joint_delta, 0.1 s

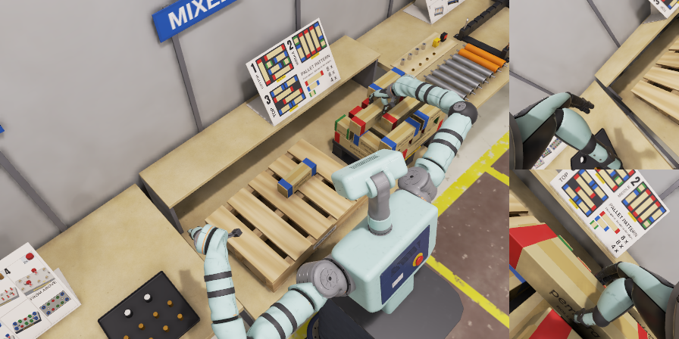R joints 78 107 -88 83 132 -41 -5, 504 -587 277, 0 1 -100, 100 -1 0, 52, tips 14 8 105, 18 72 105, 4 72 105. L joints 136 122 -90 122 130 -100 60, 396 398 496, 0 0 -100, -100 0 0, 81, tips 13 10 103, 18 -89 104, 3 -90 105. Torso joints 181. Base. Camera -233 619 1674, 50 -35 -80, -67 -74 -9

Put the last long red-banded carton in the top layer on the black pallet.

R501500501499502497499500t500499500i500501500m500501500
